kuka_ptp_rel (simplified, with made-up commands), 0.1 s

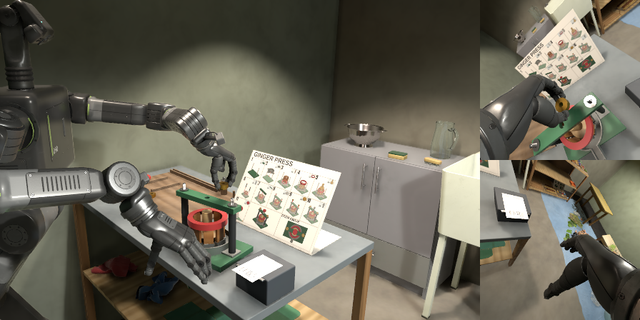R joints 66 89 -76 123 -126 57 -125, 402 -405 990, 0 0 -100, 99 -17 0, 96, tips 15 -12 123, 21 106 124, 4 106 125, -13 107 122, -28 104 102. L joints 83 4 -82 80 45 -107 102, 532 -9 1035, -1 1 -100, -81 -58 0, 25, tips 15 -26 124, 24 -65 125, 6 -67 125, -11 -42 56, -22 -42 51. Torso joints 359. Base. Camera 435 -1117 1434, 13 95 -28, 99 -13 1

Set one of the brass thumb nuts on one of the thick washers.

R: PTP_REL {A1 0.01, A2 -0.03, A3 0.01, A4 0.08, A5 -0.06, A6 0.09, A7 0.08}
L: PTP_REL {A1 1.44, A2 -2.70, A3 -2.02, A4 -4.52, A5 1.93, A6 1.93, A7 0.29}
L: GRIP(10.1)
